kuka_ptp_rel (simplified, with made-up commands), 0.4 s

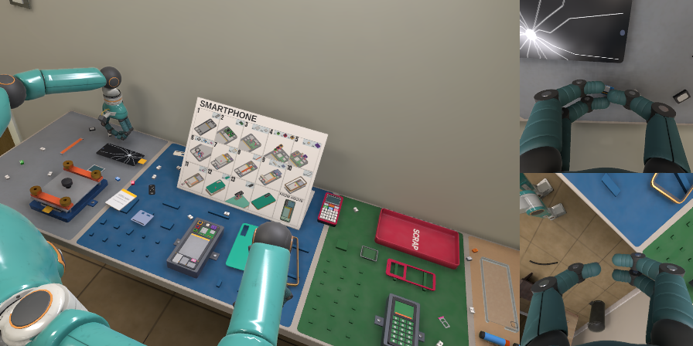R joints 128 107 -95 114 105 -87 55, 432 -397 110, 1 0 -100, 93 -37 1, 14, tips 0 -16 130, 12 15 131, -12 15 130. L joints 107 79 -88 64 103 -82 -58, 592 465 21, -2 1 -100, -40 92 2, 0, tips 0 10 129, 12 -10 131, -12 -2 130. Torso joints 377. Base. Camera 58 -652 881, 59 48 -65, 69 -72 9

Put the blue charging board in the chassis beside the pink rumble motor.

L: PTP_REL {A1 2.53, A2 0.83, A3 1.21, A4 0.48, A5 -0.44, A6 -3.61, A7 0.55}
